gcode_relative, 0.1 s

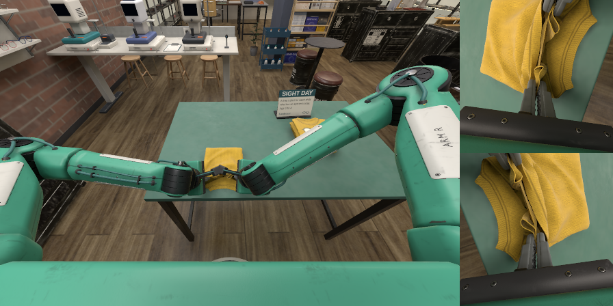R 482 -29 49, 57 22 -79, 82 -7 57, 4. L 476 92 48, 56 -23 -79, -82 -8 -56, 4. Base. Head 0 49. Camera 133 1 581, 66 0 -75, 0 -100 0

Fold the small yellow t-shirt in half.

T1 G91 G1 X-1.0 Y-0.3 Z-2.3 A0.0 B0.0 C0.0 S3.6
T2 G91 G1 X-1.0 Y0.2 Z-1.0 A0.0 B0.0 C0.0 S2.7
